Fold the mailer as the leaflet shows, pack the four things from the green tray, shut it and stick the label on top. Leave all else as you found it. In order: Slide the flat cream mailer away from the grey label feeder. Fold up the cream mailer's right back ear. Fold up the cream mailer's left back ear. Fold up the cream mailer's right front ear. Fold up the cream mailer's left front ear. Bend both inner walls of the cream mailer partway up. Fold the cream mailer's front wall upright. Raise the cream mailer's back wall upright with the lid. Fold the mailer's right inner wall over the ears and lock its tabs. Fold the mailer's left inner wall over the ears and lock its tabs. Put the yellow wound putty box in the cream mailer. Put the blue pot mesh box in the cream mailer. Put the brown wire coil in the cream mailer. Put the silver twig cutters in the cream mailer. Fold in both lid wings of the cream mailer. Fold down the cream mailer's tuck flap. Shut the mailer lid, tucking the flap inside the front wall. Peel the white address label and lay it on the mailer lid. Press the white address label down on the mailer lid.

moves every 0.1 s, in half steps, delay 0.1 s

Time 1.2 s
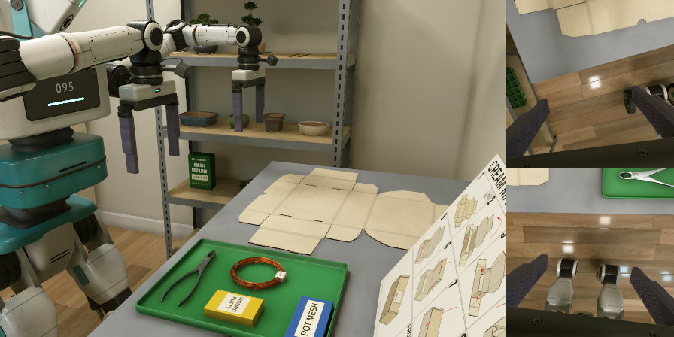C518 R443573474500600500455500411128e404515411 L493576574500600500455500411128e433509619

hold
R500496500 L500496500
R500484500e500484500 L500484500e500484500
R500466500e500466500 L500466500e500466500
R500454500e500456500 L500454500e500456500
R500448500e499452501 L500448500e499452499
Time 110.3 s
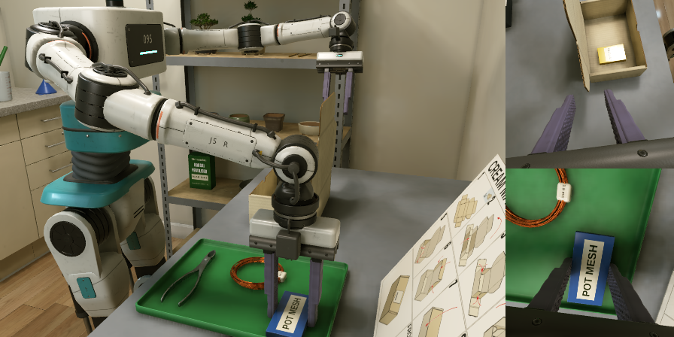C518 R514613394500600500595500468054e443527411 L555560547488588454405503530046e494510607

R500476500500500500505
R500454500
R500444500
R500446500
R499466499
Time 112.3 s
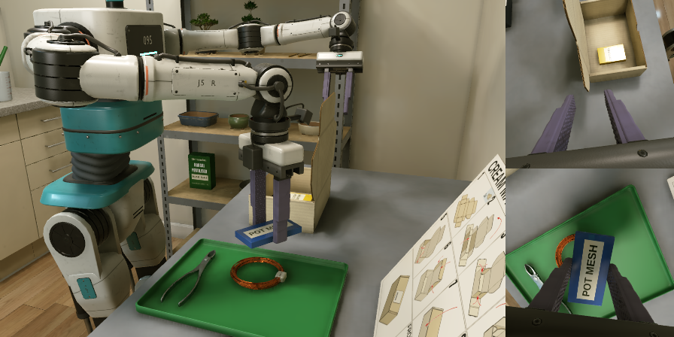C518 R504590426500600499551499414053e433516403 L555560546488588454405503530046e494510607

R483490587501554501500
R491492597501552501500
R501494603501550501500
R512494606501546501500
R522494606500540500500e565496551
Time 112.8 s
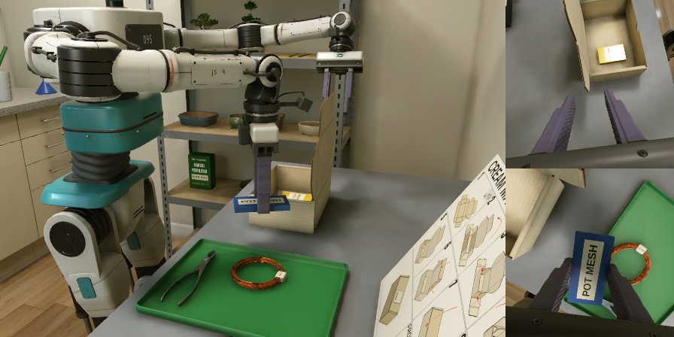C518 R502587452500600500506500400053e440515407 L555560547488588454405503530046e494510607

R535496604500532500500
R543498601501526499500
R546500601501524499500
R547502597501520499500
R544516586501518499500
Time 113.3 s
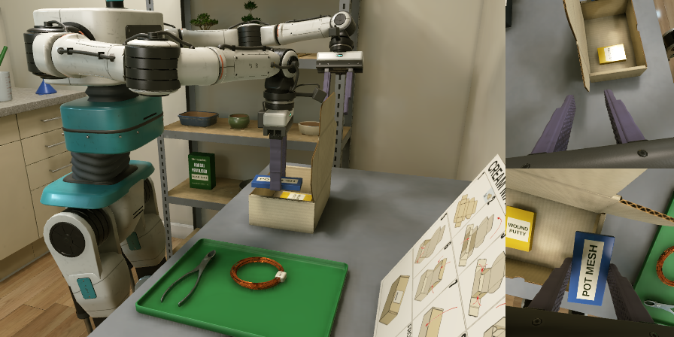C518 R511587477499600500480499402053e458516425 L555560546488588454405503530046e494510607

R536536570501514499500e536516568
R520562540501508499500e519524542
R508580512
R500586497
R500574497
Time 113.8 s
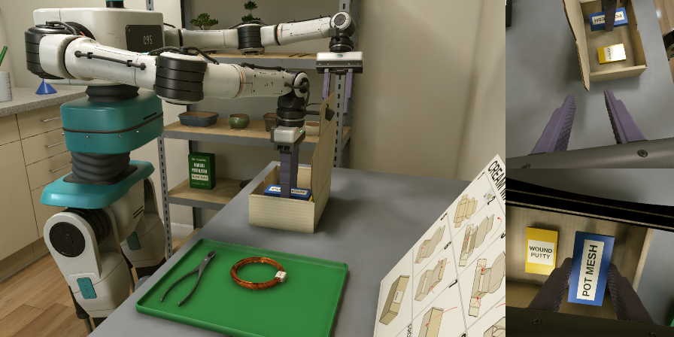C518 R519602492499600500470500405053e466522440 L555560547488588454405503530046e494510607

R500558500
R500540500499500499510
R500520500
hold
R500500500
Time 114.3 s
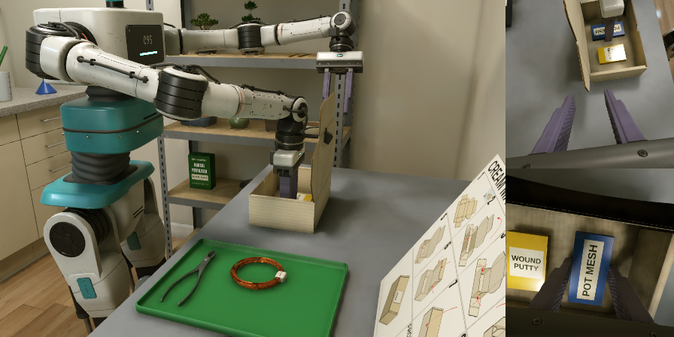C518 R519613492500600500470500405063e466529442 L555560547488588454405503530046e494510607

hold
hold
R499454499
R499406499e503448484
R500386497e502438483
R494396489500500500540e496446478
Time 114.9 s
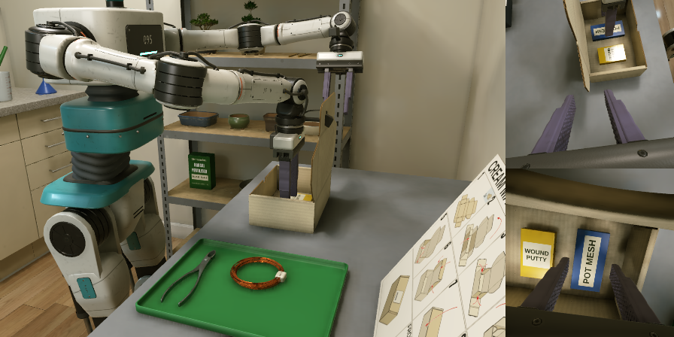C518 R519603492500600500470500405063e466524440 L555560546488588454405503530046e494510607

R479428457501502501540
R462464423500506503540
R453488403500506503540
R451498402500506500540
R453502400500508500540e431494424
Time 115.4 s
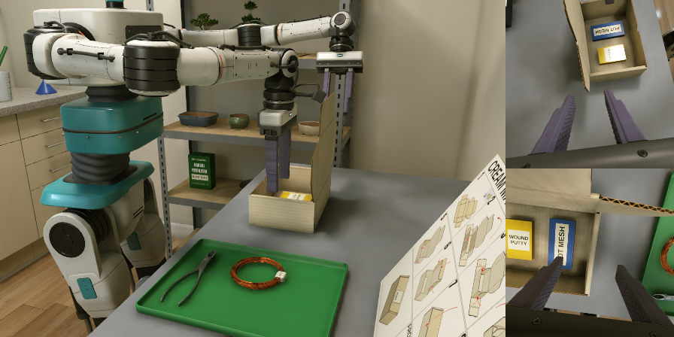C518 R512587477500600500467500406081e458516425 L555560546488588454405503530046e494510607

R454506399499510501521e431492433
R458512397499514501500
R466518397500520503500
R479526395500528503500
R491538397499536501500
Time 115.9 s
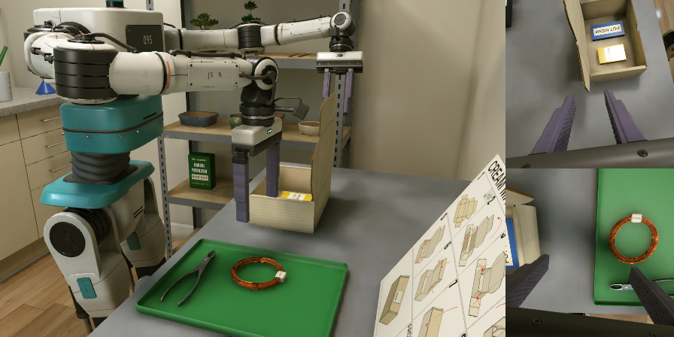C518 R500590447500600501453501412124e439516406 L555560547488588454405503530046e494510607

R501546401499542499500
R507546409500542500500e475510488
R506530443499526501500e488500495
R502510480e500502500
hold
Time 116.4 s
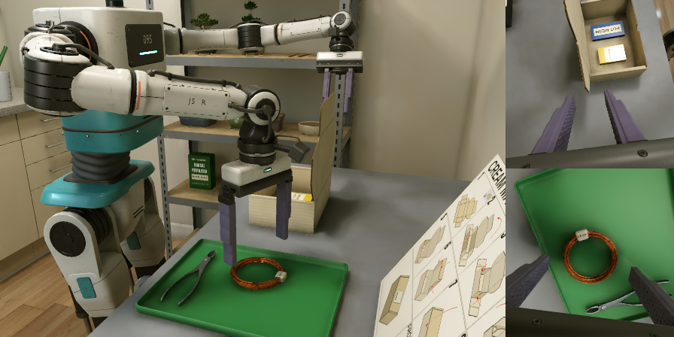C518 R500600425499600501429500430124e430519401 L555560546488588454405503530046e494510607

hold
R500522500
R499544499
R497548497
R499540499
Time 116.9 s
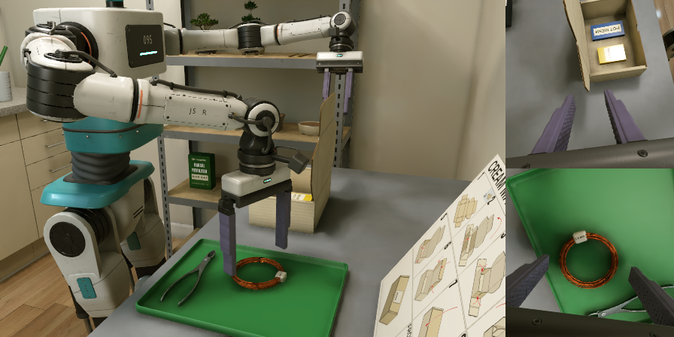C518 R499606425499600500429499430124e430521402 L555560547488588454405503530046e494510607

R500536500
R500532500
R500520500
hold
hold
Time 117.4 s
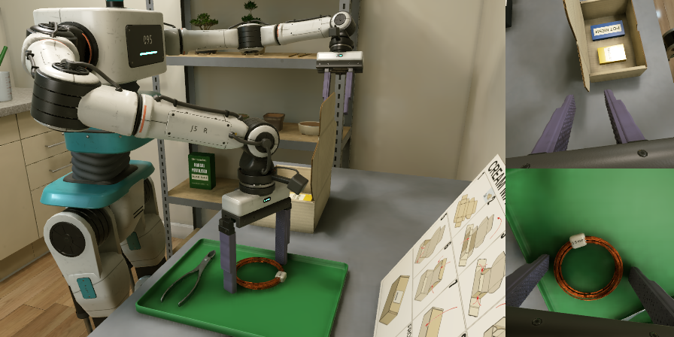C518 R499613425499600500429500429124e431525403 L555560546488588454405503530046e494510607

R500500500500500500493
hold
hold
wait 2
R500500500500500500493
hold
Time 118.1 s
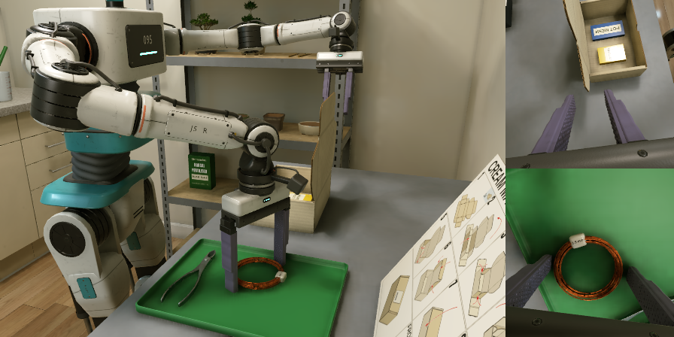C518 R499613425499600500429500429117e431525403 L555560547488588454405503530046e494510607

R500500500500500500493
hold
R500500500500500500493
hold
hold
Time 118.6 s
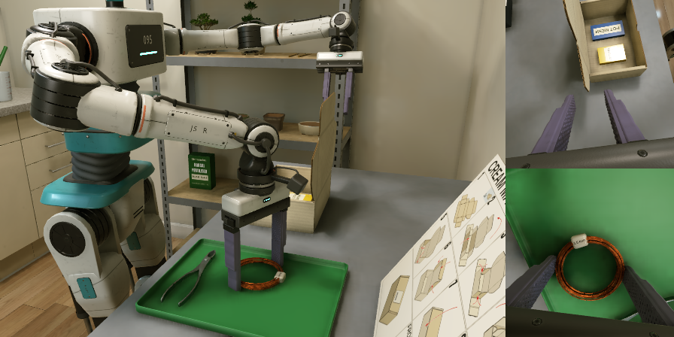C518 R499613425500600500429500429102e431525403 L555560547488588454405503530046e494510607

R500496500
R500476500
R500454500e493478493
R500444500e491472492
R500446500
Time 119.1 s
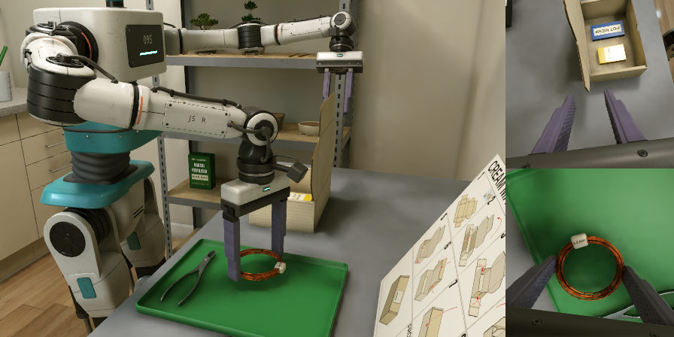C518 R499608425500600500429500429102e430522402 L555560546488588454405503530046e494510607

R500468500
hold
R500500500
hold
R500494506
R499466531500502500500
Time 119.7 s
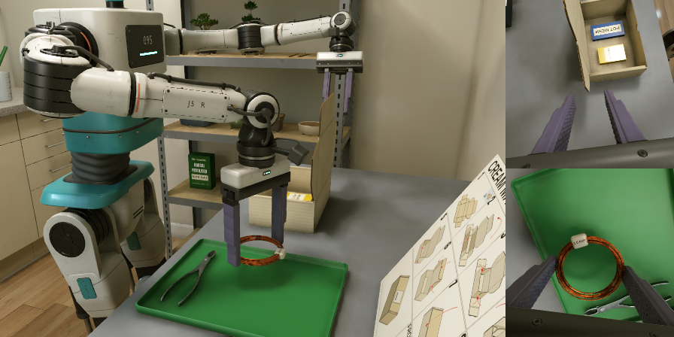C518 R499601425499600500429500429102e430519401 L555560546488588454405503530046e494510607

R496438564
R496440588500504500500
R499460602
R511478607e553492531
R521486608500502500500e566490543
